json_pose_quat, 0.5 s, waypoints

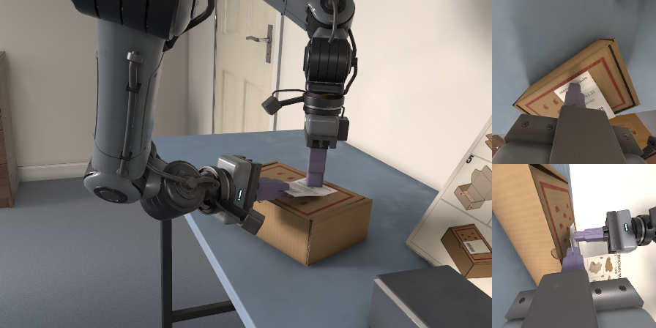R 262 -91 95, 98 0 -21, 21 0 98, 0. L 353 -92 90, 0 0 -100, -71 -70 0, 0. Base. Camera -249 -578 382, 63 70 -33, 75 -65 5
{"right": {"position": [0.262, -0.091, 0.095], "rotation": [0.446, 0.551, 0.548, 0.445], "gripper": 0.000}, "left": {"position": [0.353, -0.092, 0.090], "rotation": [0.001, -0.923, 0.385, 0.000], "gripper": 0.000}, "base": [0.000, 0.000, 0.000]}

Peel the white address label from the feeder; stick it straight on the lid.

{"right": {"position": [0.261, -0.092, 0.097], "rotation": [0.446, 0.550, 0.548, 0.445], "gripper": 0.009}, "left": {"position": [0.353, -0.092, 0.086], "rotation": [0.000, -0.923, 0.384, 0.000]}}
